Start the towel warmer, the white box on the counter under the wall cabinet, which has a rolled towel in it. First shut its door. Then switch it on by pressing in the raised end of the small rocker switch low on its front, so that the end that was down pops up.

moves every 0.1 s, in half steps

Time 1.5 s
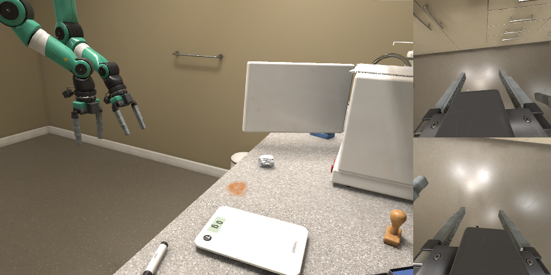C519 R400597497500600500450500413080e357492490 L434596526542588476450500413080e364508566

L500500500500500500460
L512490525498492498460
L532474562494478495460
L548456601491464491460
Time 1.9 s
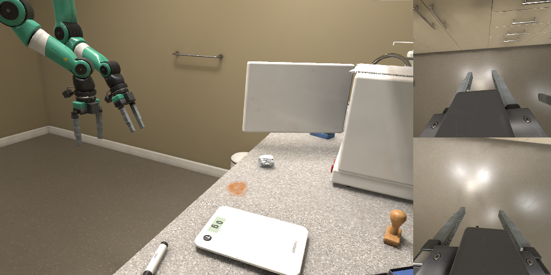C519 R400597497500600500450500413080e357492490 L436594531544587477455499411039e363508567

L554446624489456489460
L547440635489454487469
L536438640491452485500
L526434643494452483500
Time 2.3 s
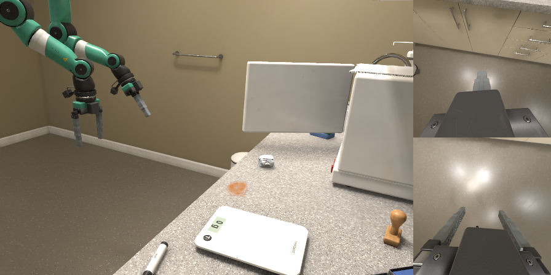C519 R400597497500600500450500413080e357492490 L444585551554583484477495403000e356508569

L516432644496452481500
L505428645496454481500
L493426644498454482500
L484422641500454480500
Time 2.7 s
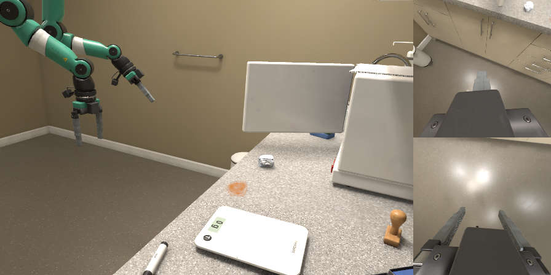C519 R400597497500600500450500413080e357492490 L444574573564577495501493400000e349507566

L476420638502454480500
L464416633504456480500
L457414630506456481500
L447412625508456481500
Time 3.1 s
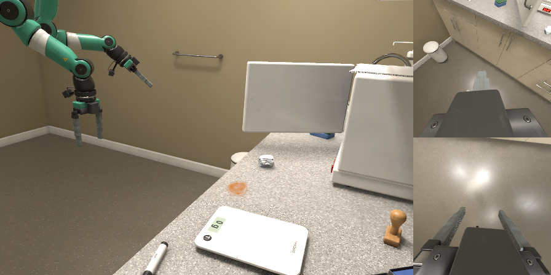C519 R400597497500600500450500413080e357492490 L439561593571570512523493403000e343505559

L440410621510456481500
L432406614512456481500
L425404609512456481500
L417400600514456481500
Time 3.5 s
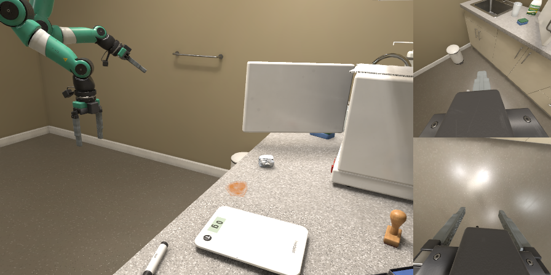C519 R400597497500600500450500413080e357492490 L429546610572561531544495410000e342503549

L410398593516456484500
L405396583520456486500
L402394576521458488500
L418412558519466490500
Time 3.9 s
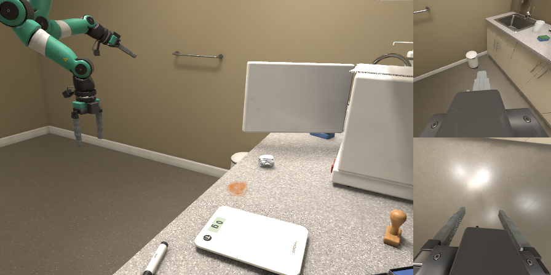C519 R400597497500600500450500413080e357492490 L415531623567552552562498422000e345500538

L446442537513476493500
hold
hold
hold
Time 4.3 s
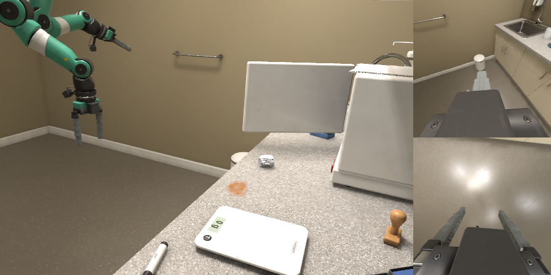C519 R400597497500600500450500413080e357492490 L410525626564549559568500427000e348498533

L500500500500500500500
L500500500
hold
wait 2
B502502498
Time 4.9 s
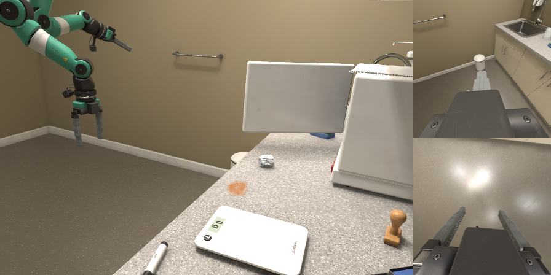C519 R400597497500600500450500413080e357492490 L410525626564549559568500427000e348498533

B508506491
B517513482
B527520472
B536526463
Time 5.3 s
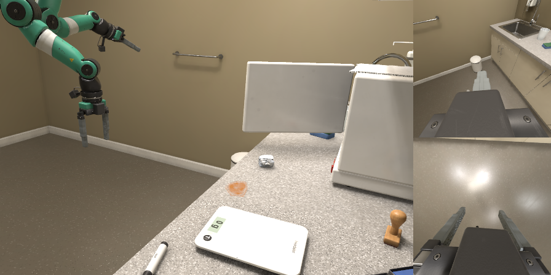C519 R407597495500600500445500416080e363492490 L425525623567549556564500423000e356498534

B543530455
B549534449
B554538444
B558540441
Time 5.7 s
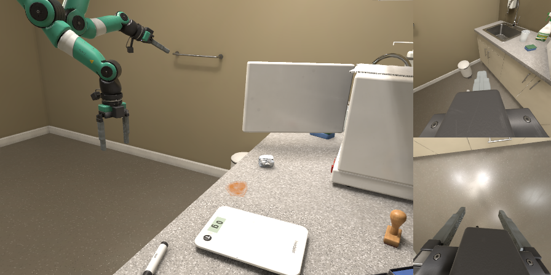C519 R427597487500600500434501425080e381492488 L463525611575549545552500415000e380498532

B560541438
B561541438
B560541438
B557540441
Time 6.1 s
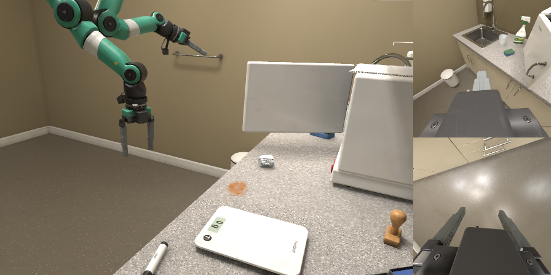C519 R448597473500600500422501438080e403492482 L505525589581549532536500407000e410498526

B553537445
B548533451
B541529457
B533524465
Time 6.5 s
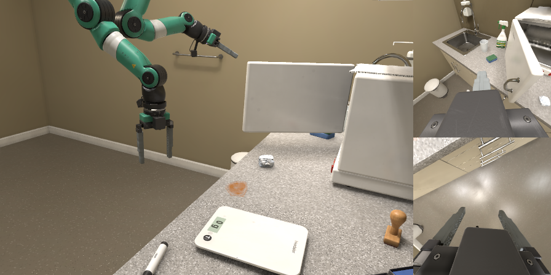C519 R463597460500600500414500449080e420492475 L535525568585549521524500403000e433498517

B524518474
B516512484
B507505492
hold
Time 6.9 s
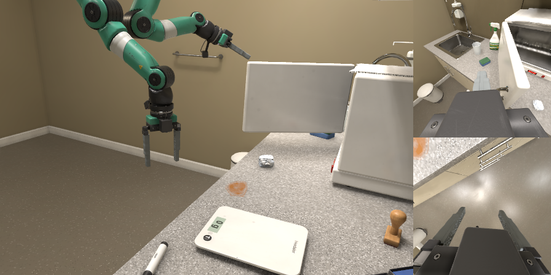C519 R467597455500600500412500452080e427492471 L544525560586549517520500402000e442498513

hold
hold
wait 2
R500502500e500502500 L500502500
R500508500e500510500 L500508500e500508500
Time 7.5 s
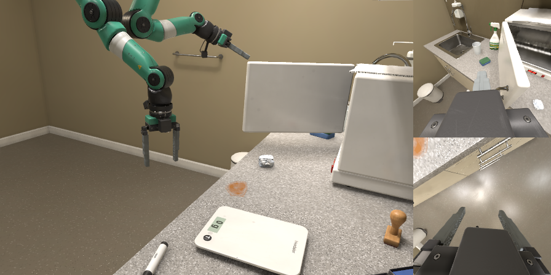C519 R467597456500600500412500452080e426492471 L543525560586549517519500402000e442498513

R500520500e500520500 L500520500e500520500
R500534500e500534500 L500534500e500534500
R500546500e502546500 L500546500e500546500
R500558500e521536492 L500558500e500554500
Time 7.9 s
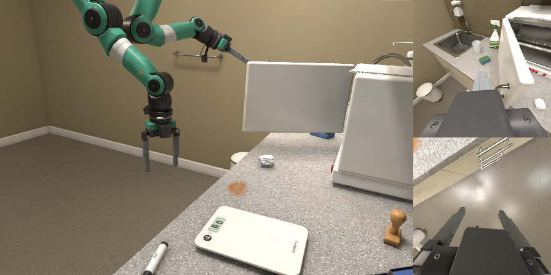C519 R467602456500600500412500452080e426496471 L543531560586549517519500402000e442502513

R502570500e527534489 L500568500e500556500
R502570500e525538490 L500570500e500560500
R500570500e513552495 L500570500e500562500
R502568500e502560498 L500568500e500562500
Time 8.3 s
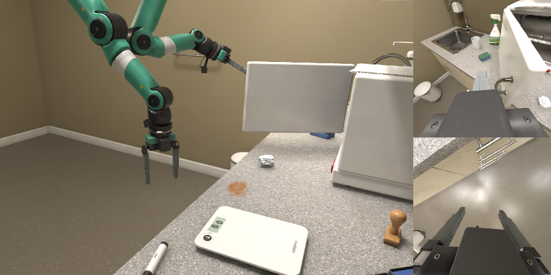C519 R467613456501600500412501452080e430503470 L543541560586549517519500402000e442512513

R502566498e500562500 L500564500e500562500
R502566498e500564500 L500562500e500562500
R502564498e500564500 L500562500e500562500
R502568498e498564500 L500566500e500562500
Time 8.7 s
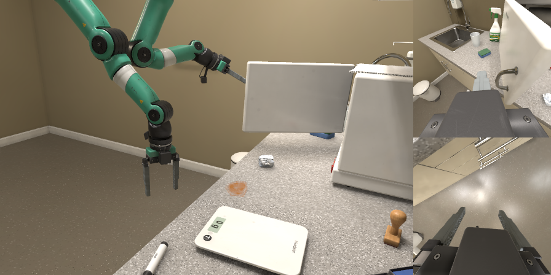C519 R467622456501600500412501452080e430512470 L543551560586549517519500402000e442522513

R502568500e498564500 L500566500e500562500
R500568500e498564500 L500564500e500562500
R500566500e500564500 L500562500e500562500
R502566500e500564500 L500564500e500562500
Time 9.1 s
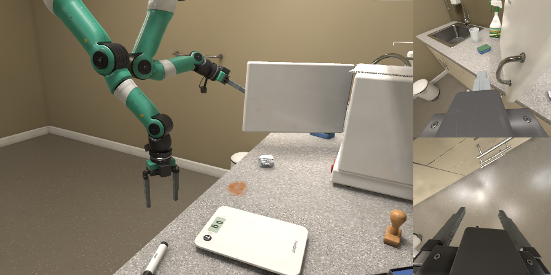C519 R466633456501600500412501452080e430523470 L543561560586549517519500402000e442532513

R502564498e500562500 L500562500e500562500
R502566498e500564500 L500566500e500562500
R502566498e500564500 L500564500e500562500
R502566500e500564500 L500564500e500562500
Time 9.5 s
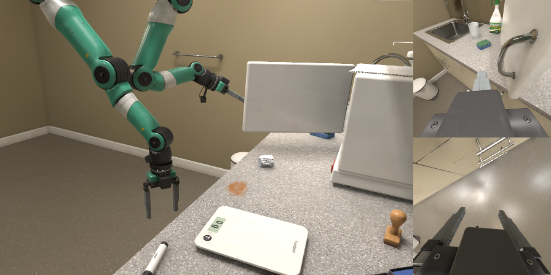C519 R467643456501600500412501452080e430532470 L543571560586549517519500402000e442542513

R502566500e500564500 L500564500e500562500
R502564500e500564500 L500562500e500562500
R502558500e489572505 L500556500e500564500
R502548498e471582511 L500546500e502558500
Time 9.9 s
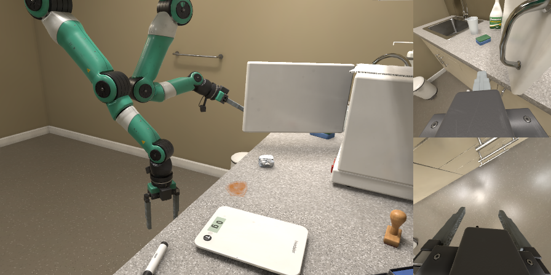C519 R467652456501600500412501452080e430543470 L543581560586548517519500402000e442551513

R500534500e473566511 L500532500e502542500
R498520500e481540508 L500520500e502524500
Re494516503
hold
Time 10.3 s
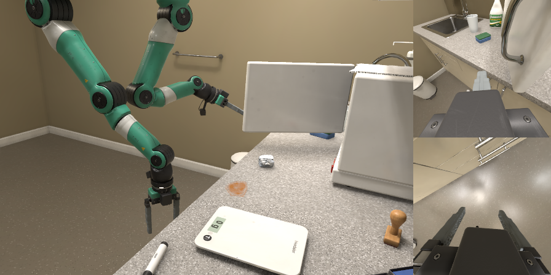C519 R467655456500600500412500452080e426551471 L543584560586549517519500402000e442557513

hold
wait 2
L511512473500508502500
L520522446500516504500
L524526420499520506500
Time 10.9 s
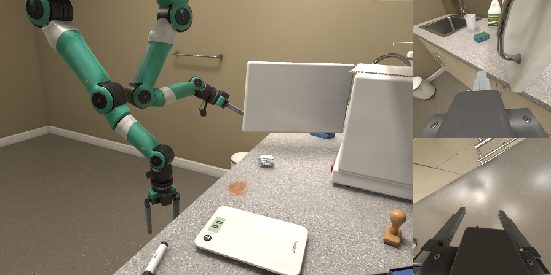C519 R467655456500600500412500452080e426551471 L544585557586549515517500401000e440557516

L521520412499520506500
L513510409500520502500
L509504406500524500500
L508500398498530498500
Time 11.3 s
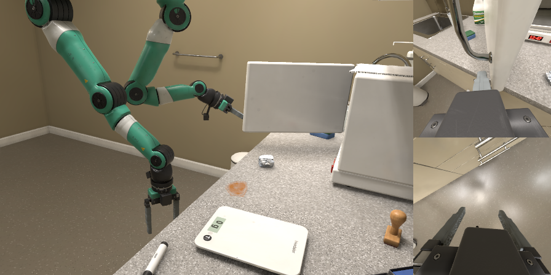C519 R467655456500600500412500452080e426551471 L547588544586551505506500400000e434557528

L511500389498538498500
L518500377498546496500
L526500366498550496500
L537500357499554494500
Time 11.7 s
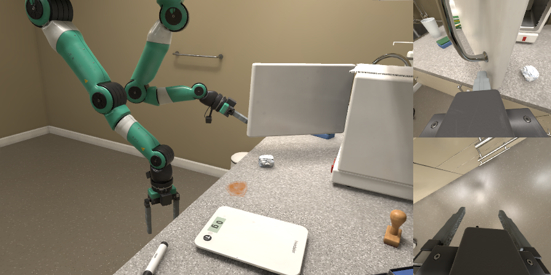C519 R467655456500600500412500452080e426551471 L549588526586550487485500401000e436558537

L545500352498554496500
L555500353498552496500
L563500354498550496500
L572498361496546496500
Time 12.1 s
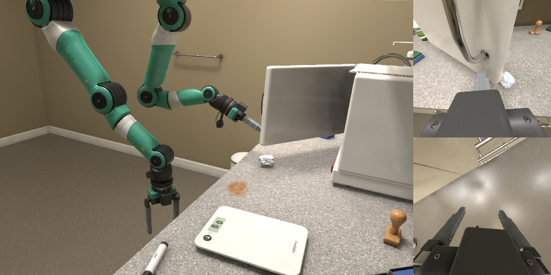C519 R467655456500600500412500452080e426551471 L557588504580547464459500409000e449563541

L580498365496544496500
L587498374496542496500
L595498381496540496500
L600498389496538496500
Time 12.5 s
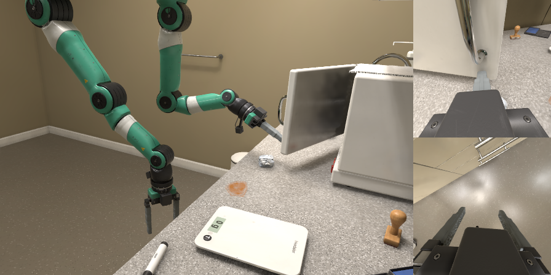C519 R467655456500600500412500452080e426551472 L570588484571545446439500420000e468566537

L603498400496536498500
L597496415496532498500
L587496432498526498500
L574496449498522498500
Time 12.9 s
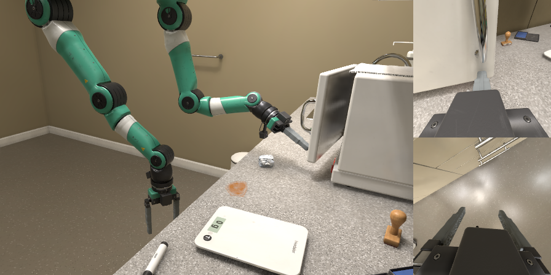C519 R467655456500600500412500452080e426551471 L585588469561543433426500432000e489564530

L560498462498516498500
L543498476
hold
L510498497500502500500
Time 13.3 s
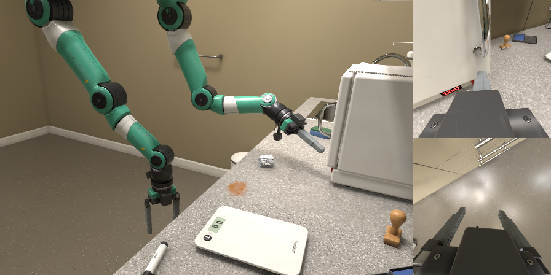C519 R467655456500600500412500452080e426551471 L592588464556542429422500438000e500560527

hold
hold
hold
L497528510508502505500
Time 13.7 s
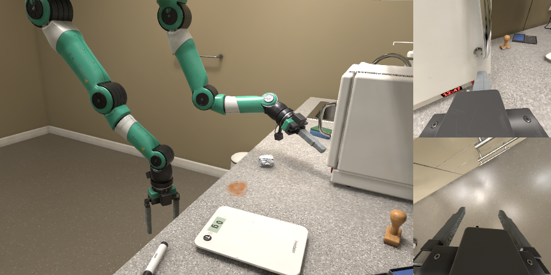C519 R467655456500600500412500452080e426551471 L593588464556542428421500438000e500560527

L494554519513506509500
L497574526517508512500
L504578524517508512500
L516568518515508512500
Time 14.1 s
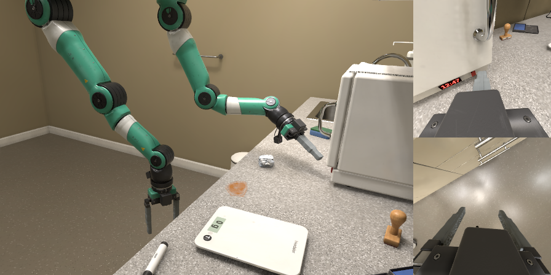C519 R467655456500600500412500452080e426551471 L592597467551549430419500441000e503559527

L527554509513506509500
L532534499509504507500
L533518491
L527508487
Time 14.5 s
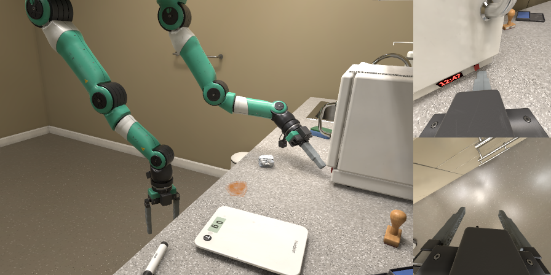C519 R467655456500600500412500452080e426551471 L597603468547555431418500443000e510555526

L525504487
L521502488502500500500
L517500492
L511500493
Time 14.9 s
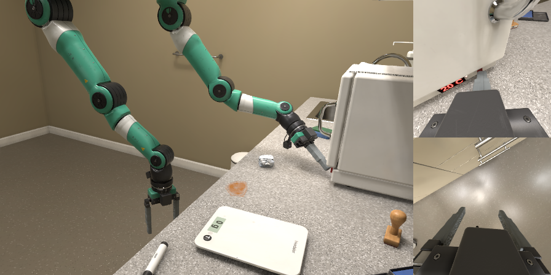C519 R467655456500600500412500452080e426551471 L600604466547556432417500444000e515551524

L506500497
L494500503
L479498512
L457490528494496495500
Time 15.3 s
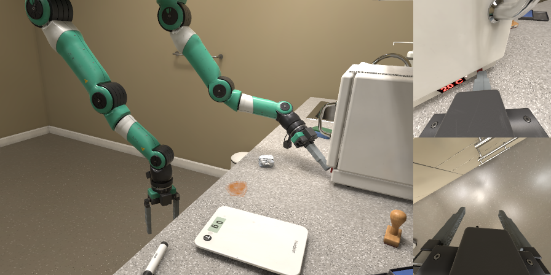C519 R467655456500600500412500452080e426551471 L599604466547556432418500443000e514552525

L442484538491492493500
L450484535
L468488521
hold
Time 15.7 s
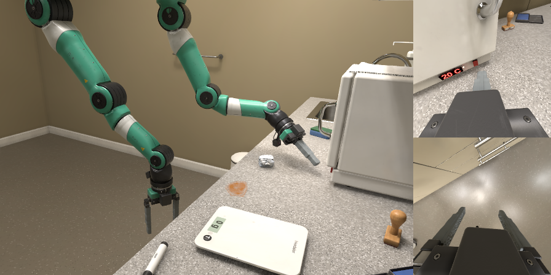C519 R466655456500600500412500452080e426551471 L592602471551552432420501441000e503559528

hold
hold
hold
hold
hold
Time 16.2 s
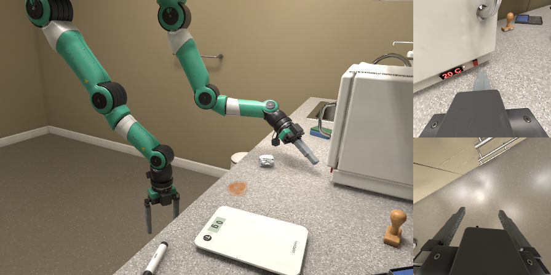C519 R467655456500600500412500452080e426551471 L592601472551552431420500441000e502560529

L479480532487494493540
L456456562475490485540
L433434588466486476540
L420416590465486472540
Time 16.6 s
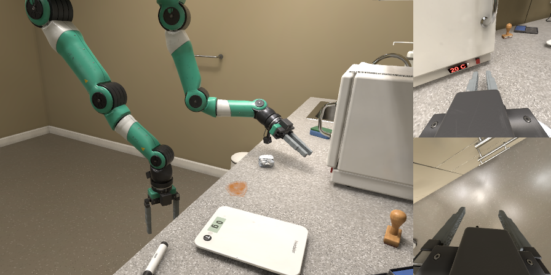C519 R467655456500600500412500452080e426551471 L585595481558540429423499437025e492563533

L417404584465486468540
L420400574467486469540
L440424552476488475533
L465452529
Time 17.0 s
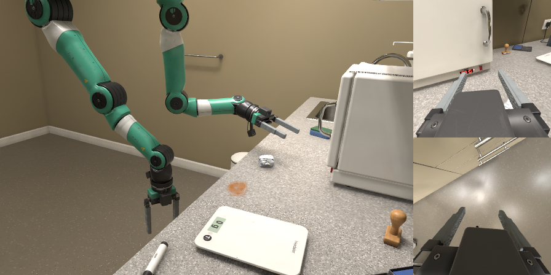C519 R466655456500600500412500452080e426551471 L574582492567520429427500431080e473566536

L487478511
hold
hold
hold
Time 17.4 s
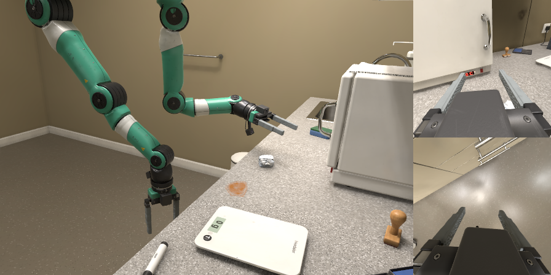C519 R467655456500600500412500452080e426551471 L573580492568517429428500431080e470566536

hold
hold
hold
hold
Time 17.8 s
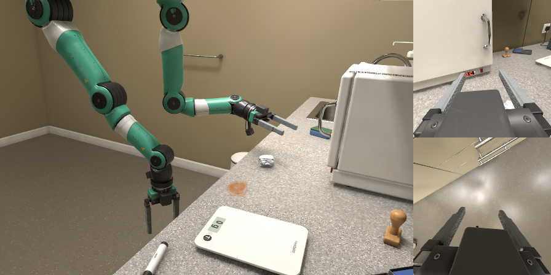C519 R467655456500600500412500452080e426551471 L573580492568517429428500431080e470566536

hold
hold
hold
hold
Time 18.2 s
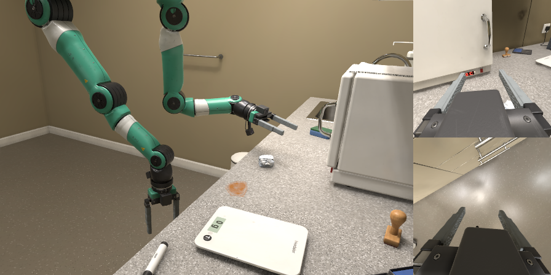C519 R467655456500600500412500452080e426551471 L573580492568517429428500431080e470566536

done
